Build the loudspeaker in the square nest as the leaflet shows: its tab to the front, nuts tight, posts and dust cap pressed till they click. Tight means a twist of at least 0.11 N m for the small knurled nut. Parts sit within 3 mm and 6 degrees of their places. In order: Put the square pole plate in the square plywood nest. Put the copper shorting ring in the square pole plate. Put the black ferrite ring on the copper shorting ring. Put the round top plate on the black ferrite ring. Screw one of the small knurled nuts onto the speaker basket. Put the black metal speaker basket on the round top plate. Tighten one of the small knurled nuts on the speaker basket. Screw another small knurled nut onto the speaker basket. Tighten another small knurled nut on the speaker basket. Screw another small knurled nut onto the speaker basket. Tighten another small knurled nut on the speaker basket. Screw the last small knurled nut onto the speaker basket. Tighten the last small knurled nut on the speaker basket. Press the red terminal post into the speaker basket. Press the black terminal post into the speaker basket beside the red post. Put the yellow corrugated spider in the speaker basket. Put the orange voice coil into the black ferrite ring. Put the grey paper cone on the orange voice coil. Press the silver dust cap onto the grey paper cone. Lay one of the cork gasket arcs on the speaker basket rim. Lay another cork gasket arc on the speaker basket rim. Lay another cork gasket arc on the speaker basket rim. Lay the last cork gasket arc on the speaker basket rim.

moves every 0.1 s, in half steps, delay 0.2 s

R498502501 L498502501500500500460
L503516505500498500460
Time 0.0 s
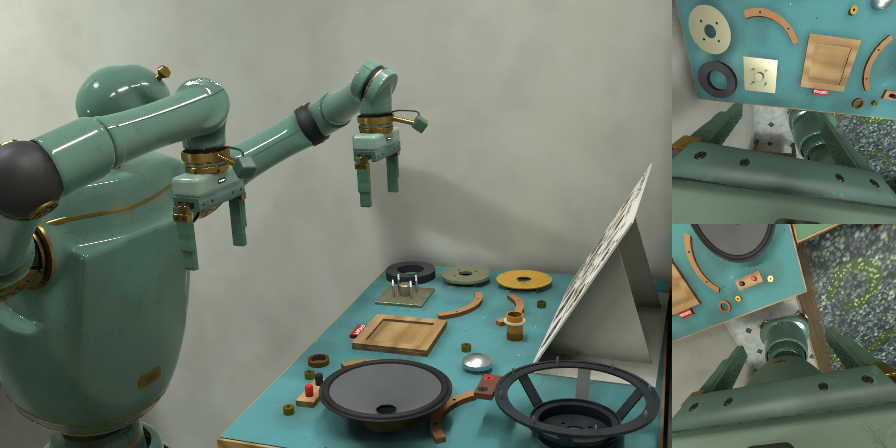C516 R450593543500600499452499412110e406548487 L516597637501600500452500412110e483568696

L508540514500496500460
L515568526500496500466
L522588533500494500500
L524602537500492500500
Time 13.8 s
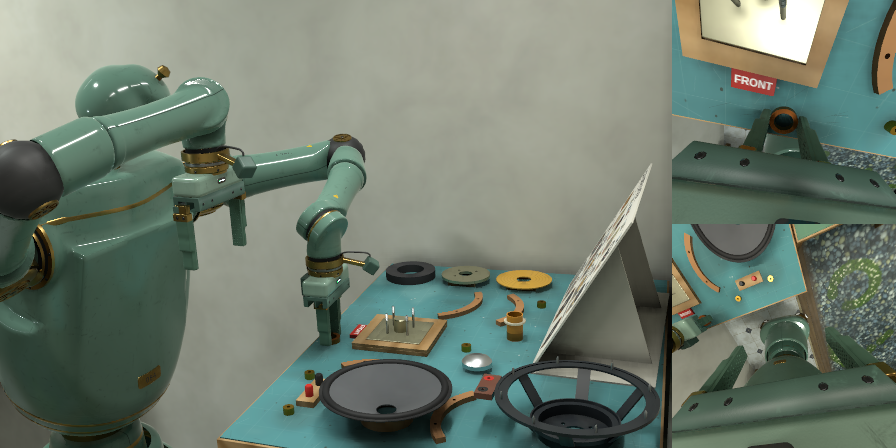C516 R450593543500600499452499412110e406548487 L489654602501600500462500407037e499583673

L500430500
L506418499
L536436497
L571466498
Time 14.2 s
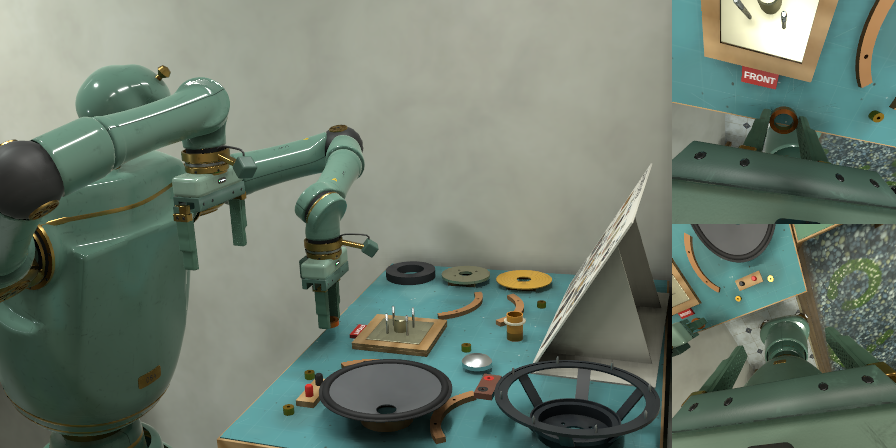C516 R450593543500600499452499412110e406548487 L490639602501600499462500407037e498575674

L593488496
L597498496
L596502497
L587506497
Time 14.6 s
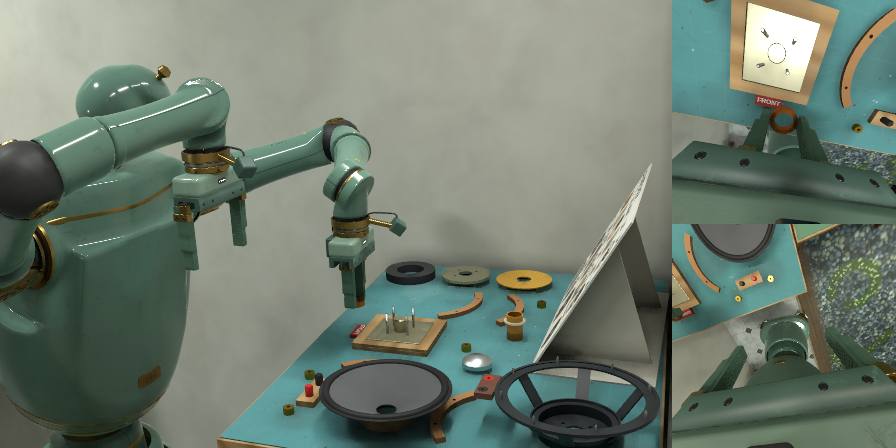C516 R450593543500600499452499412110e406548487 L509636602500600500462500407037e498575674

L566514498
L541520499
L521514499
hold
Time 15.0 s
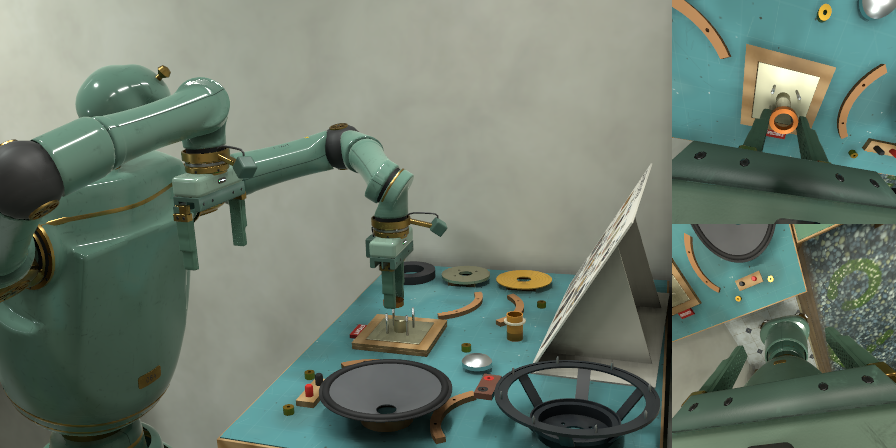C516 R451593543500600499452499412110e406548487 L521639601500600500462500407037e499578671

L500502500
hold
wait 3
L498512501
L498522501
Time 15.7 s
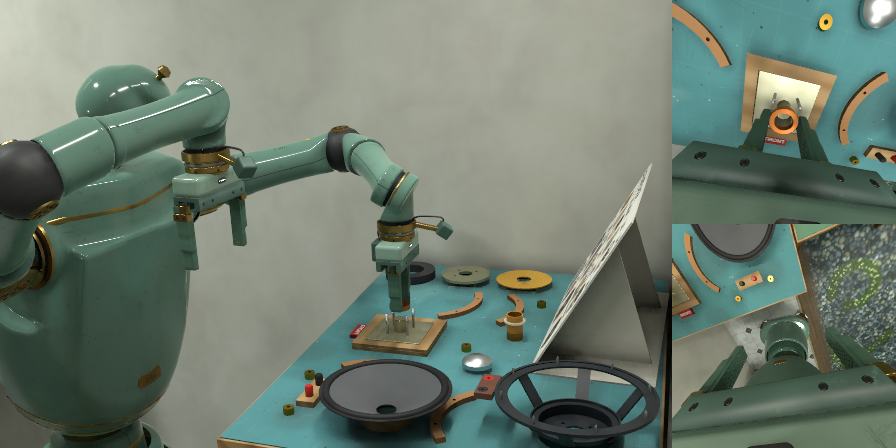C516 R450593543500600499452499412110e406548487 L522639601501600500462500407037e499578670

L498526501
L498522501
L498518501
L498512501
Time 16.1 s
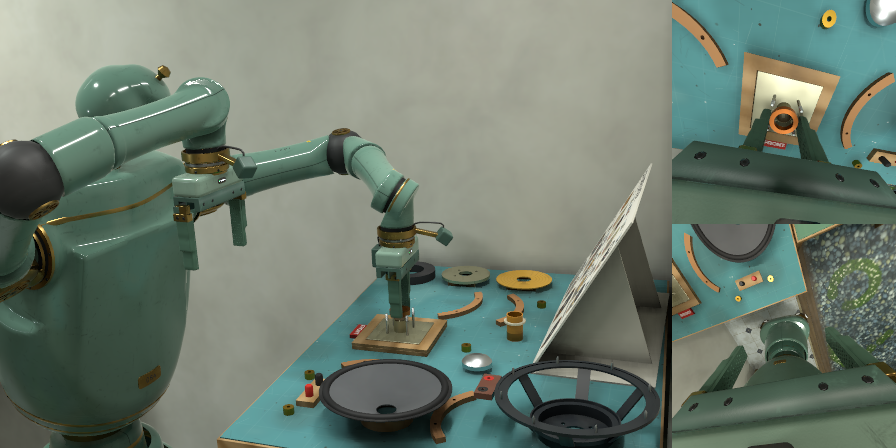C516 R450593543500600499452499412110e406548487 L522644601501600500462500407037e500580670

L500508500
hold
hold
hold
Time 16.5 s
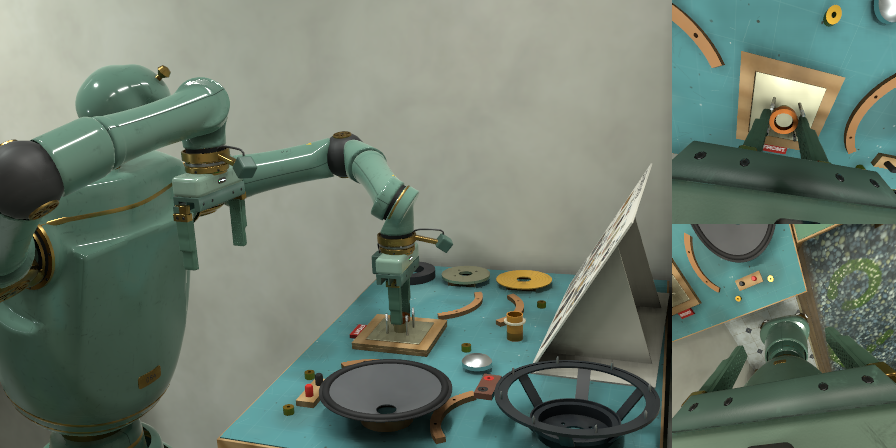C516 R450593543500600499452499412110e406548487 L522646601501600500462500407037e500581670

L498514501
L498526501
L498526501
L500518500
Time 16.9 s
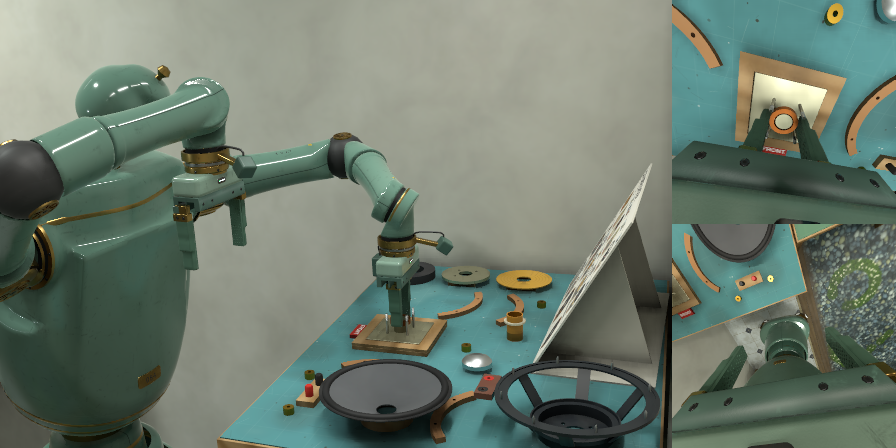C516 R450593543500600499452499412110e406548487 L522648601501600500462500407037e500583670

hold
hold
hold
L500502500500500500514
L500502500500500500511
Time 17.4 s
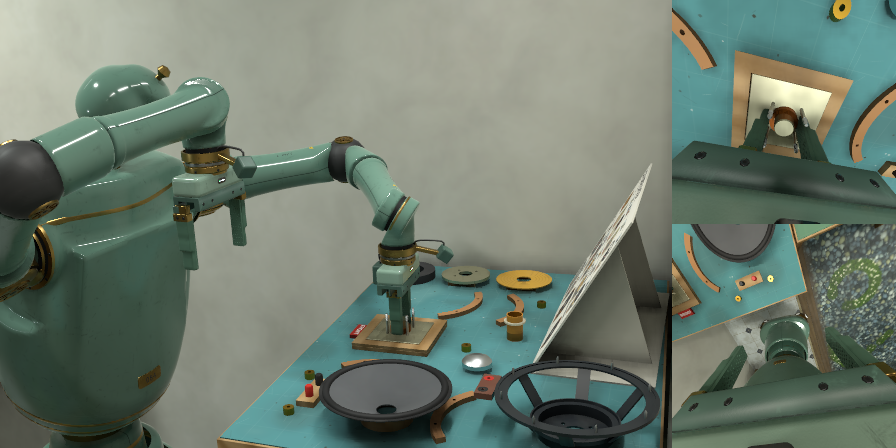C516 R450593543500600499452499412110e406548487 L522650601501600500462500407037e500584670

hold
hold
L498490501
L498470501
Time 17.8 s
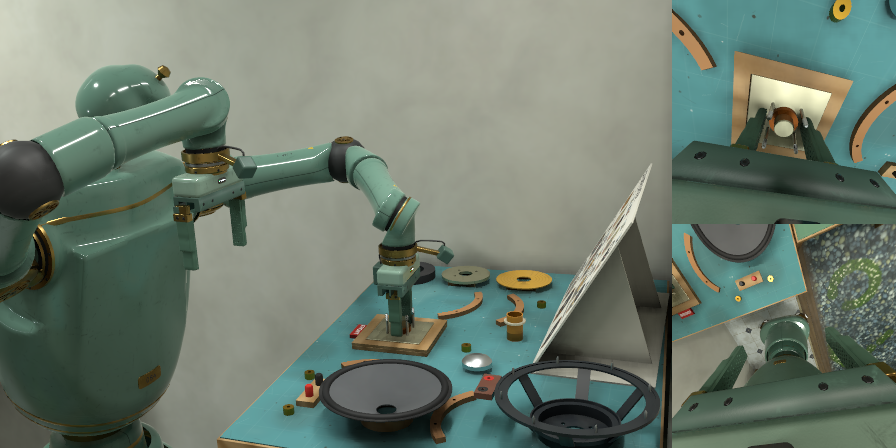C516 R450593543500600499452499412110e406548487 L522651601501600500462500407048e500584670

L502446508
L506428518
L511420531500500500482
L518420543
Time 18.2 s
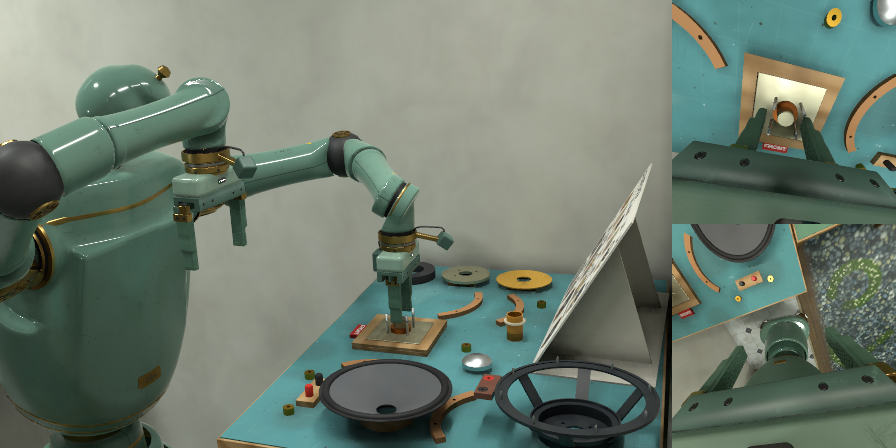C516 R450593543500600499452499412110e406548487 L523640603501600500462500407048e499579672

L521422548
L522426550
L518438543
L513454534
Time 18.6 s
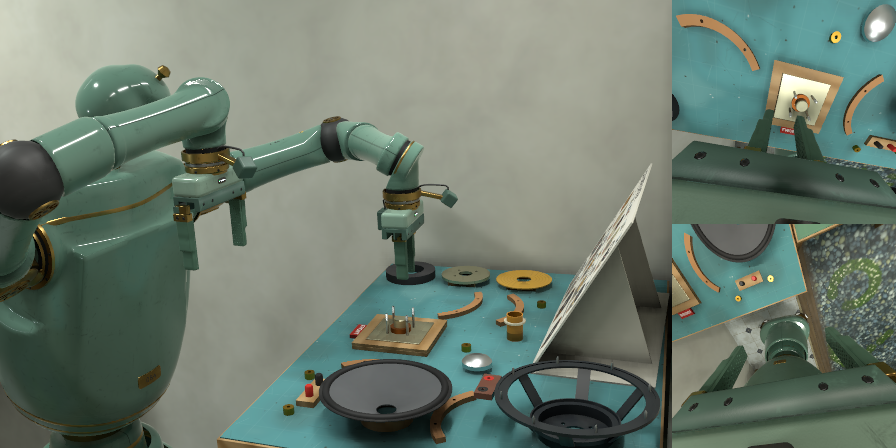C516 R450593543500600499452499412110e406548487 L527623612501600500462500407030e495573679

L508474521500500500500
L503490510
hold
hold
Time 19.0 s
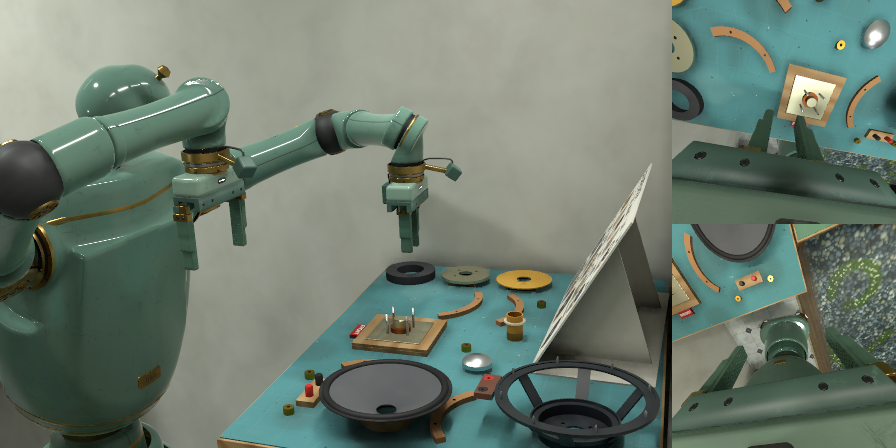C516 R450593543500600499452499412110e406548487 L529617617501600499462500407030e494571681

hold
B501500501
B503499505
B505497511
B508495516
